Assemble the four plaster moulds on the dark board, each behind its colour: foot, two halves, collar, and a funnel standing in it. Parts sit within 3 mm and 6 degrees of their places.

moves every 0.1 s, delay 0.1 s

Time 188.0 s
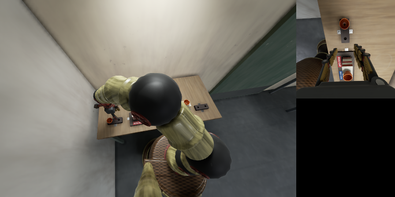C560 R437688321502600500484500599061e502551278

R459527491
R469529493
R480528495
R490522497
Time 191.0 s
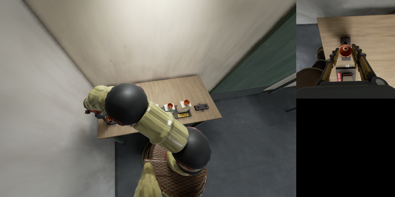C560 R423698318499600500483499599045e493558280

R543465507
R546469507
R548472508
R550474508
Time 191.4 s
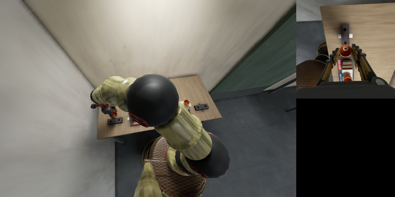C560 R440684321499600500483500599045e508547276

R551475508
R552476508
R552478508
R552479509
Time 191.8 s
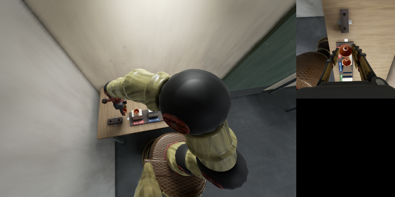C560 R463673325498600500483500599045e528538269

R552480509
R553481509
R553483509
R554487509
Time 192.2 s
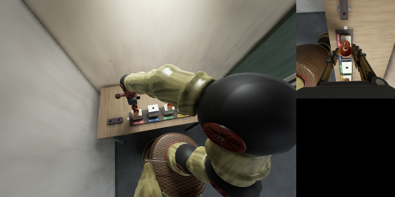C560 R484665329498600500483500599045e540534262

R555491509
R552498509
R545506508
R534516505
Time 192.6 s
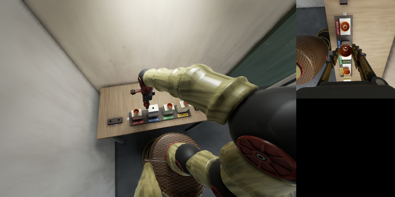C560 R503662333498600500483500599045e546533257

R523521503
R512520501
R505514500
R502506499
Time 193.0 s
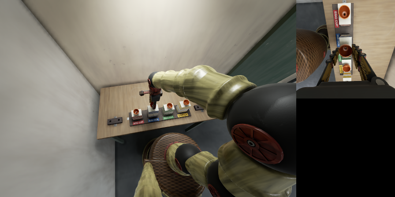C560 R513671334500600500483500599045e545535261

R502501499
hold
hold
hold
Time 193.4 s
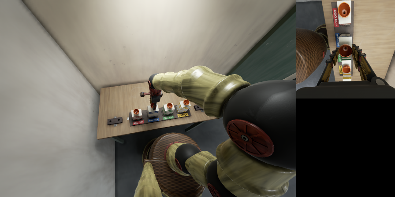C560 R514672334500600500483500599045e545535261

R500500499
R500502499
R500504499
R501504499
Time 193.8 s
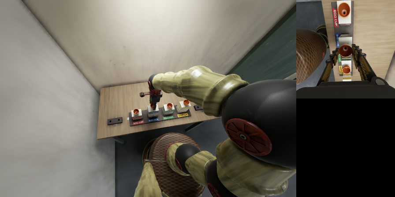C560 R513673334500600500483500599045e545535262

R501504499
R501504499
R501505499
R501504499
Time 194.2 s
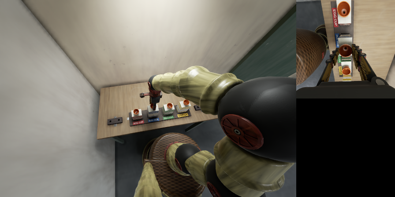C560 R513676334500600500483500599045e544536264

R501504498
R501502498
R501501499
hold
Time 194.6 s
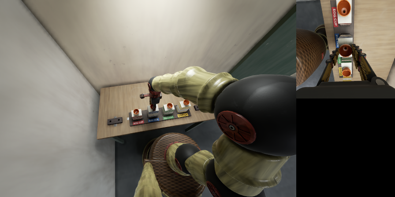C560 R513678334500600500483500599045e544536265

hold
hold
R501498499500500501516
hold
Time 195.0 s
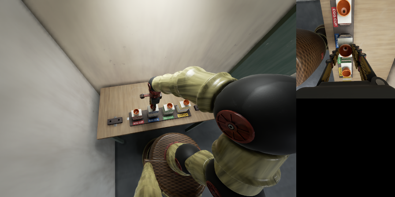C560 R513678334499600500483500599045e544536265

hold
hold
hold
hold
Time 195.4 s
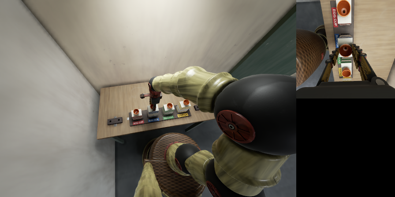C560 R513678334499600500483500599050e544536265

hold
hold
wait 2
R501491499501500500540
R501482499501500500540
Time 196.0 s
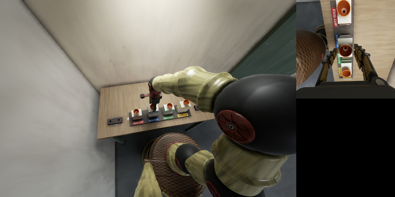C560 R513678334499600500483500599061e544536265

R500468501500500500540
R500457503499500500540
R499452510500500500540
R498456516500500499540
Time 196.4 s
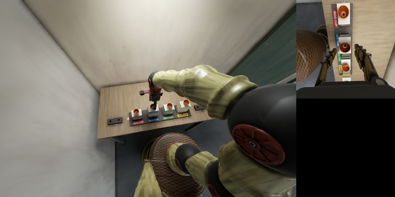C560 R513666335499600500483499599070e547534258

R497468524
R496482529
R496498528
R497508522
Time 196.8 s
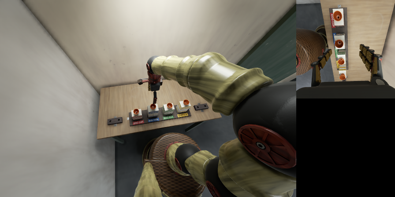C560 R511653347500600500483500599108e545533263

R499512512
R500510504
R501505499
hold
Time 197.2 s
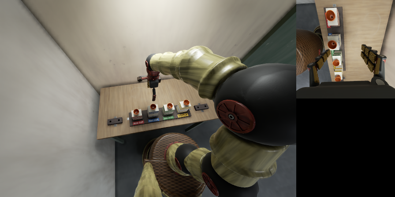C561 R510657351500600500483500599110e543534267

R501499499
hold
hold
hold
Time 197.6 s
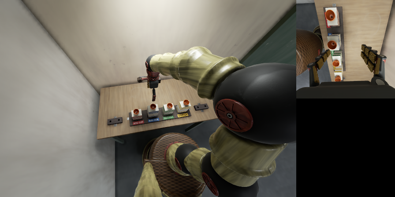C560 R510658352500600500483500599110e543534268

hold
hold
hold
hold
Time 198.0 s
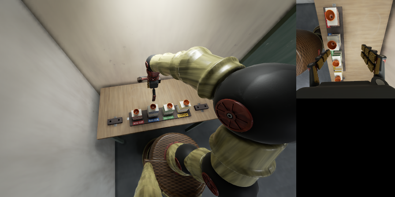C560 R510658351500600500483500599110e543534268

hold
hold
hold
hold
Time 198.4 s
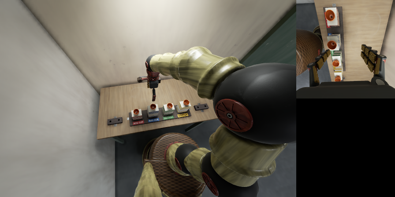C560 R510658352500600500483500599110e543534268

done
